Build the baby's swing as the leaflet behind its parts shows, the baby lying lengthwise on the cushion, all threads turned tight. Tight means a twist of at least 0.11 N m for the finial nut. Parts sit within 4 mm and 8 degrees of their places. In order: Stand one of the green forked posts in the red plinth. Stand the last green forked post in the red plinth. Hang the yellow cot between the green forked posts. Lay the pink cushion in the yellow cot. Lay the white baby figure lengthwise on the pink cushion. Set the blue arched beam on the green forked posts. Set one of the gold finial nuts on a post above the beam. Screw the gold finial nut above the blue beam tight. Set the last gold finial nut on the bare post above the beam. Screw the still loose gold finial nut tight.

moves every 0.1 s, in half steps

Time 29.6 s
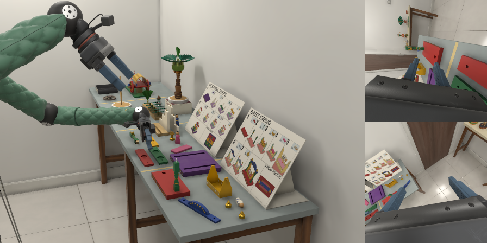C520 R464571525568573496494501400110e340578447 L463689704526533409499594534038e325677784

L482504596521520460500e494440553
L480502601521520460500e492438552
L477502605522520462500e489438551
L473500604523520464500e486440548
L472496609521520464500e483440547
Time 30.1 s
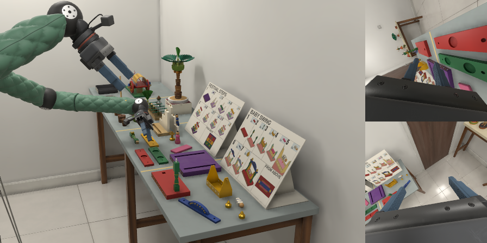C520 R463571525568573496494501400110e340578447 L457691734523544413542576549038e319660799

L469494606519520465500e482442543
L467492606519520465500e479444540
L464490605518518468500e477446536
L463488601517518470500e478448532
L462484599517518470500e477448530
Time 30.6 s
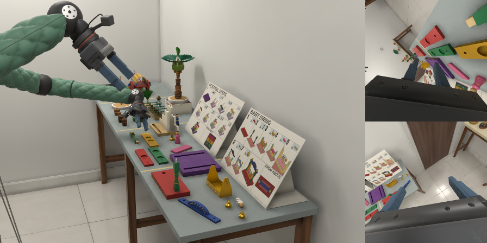C520 R463571525568573496494501400110e340578447 L449689762523551417570551550038e311645811

L464484592515516471500e477454525
L463484589514516474500e474458522
L461484583512514476500e480462520
L463482578511514477500e477464517
L465482573511512477500e482468515
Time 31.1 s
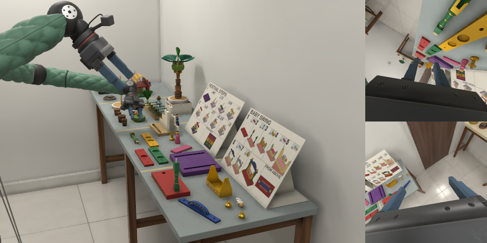C520 R463571525568573496494501400110e340578447 L440686784524555420586526544038e302633818

L466482568509512479500e483470513
L467484561508510482500e483474511
L470484556509508484500e486478509
L473486547508508486500e489484506
L477486541506506487500e491484505
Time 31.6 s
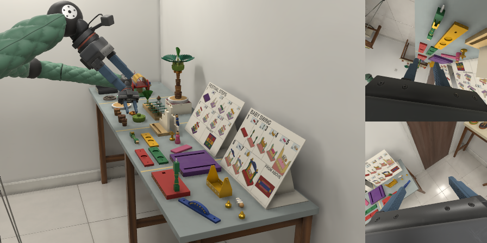C520 R463571525568573496494501400110e340578447 L432682800527557422592508537038e295625821

L480490533505506490500e497488503
L482490526504504492500e499492503
L487492518502504495500e504496500
L491494510
L495496504501502497500
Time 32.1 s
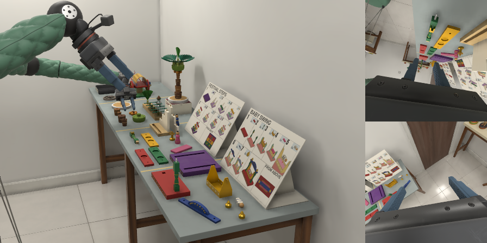C520 R463571525568573496494501400110e340578447 L429680806527557423594501534038e292622823

hold
hold
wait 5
L497516499
L497536499
L497558499
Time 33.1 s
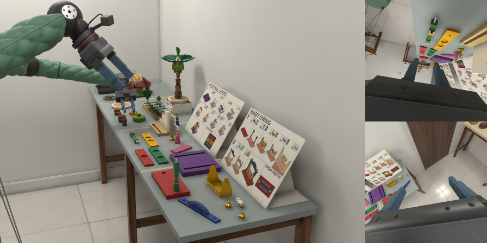C520 R463571525568573496494501400110e340578447 L428684806528558423594500534038e292624822

L498574501500498500500
L498580501
L496578501e527534486
L497556499e526524488
L496534500500500500500
